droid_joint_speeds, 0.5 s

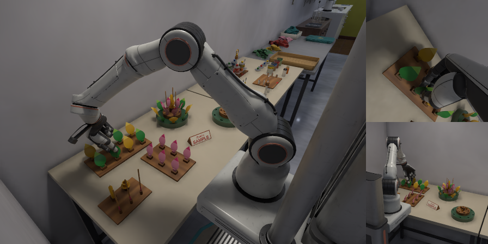R joints -26 40 87 -47 55 20, 653 188 68, -31 -38 -87, 94 3 -35, 0, tips 21 55 176, 34 74 178, 8 75 177, -14 57 87, -30 57 78. Torso joints 551. Base. Camera -41 508 698, 53 -62 -57, -76 -65 -1

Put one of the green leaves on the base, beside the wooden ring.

[-0.04, -0.12, 0.20, -0.02, -0.06, 0.11, 1.00, -0.001, 0.002, 0.000, 0.000, 0.000, 0.000, 0.000, 0.000, 0.000, -0.001, 0.003, -0.012, -0.003, 0.002, -0.008, 0.000, 0.000, 0.000, 0.000]
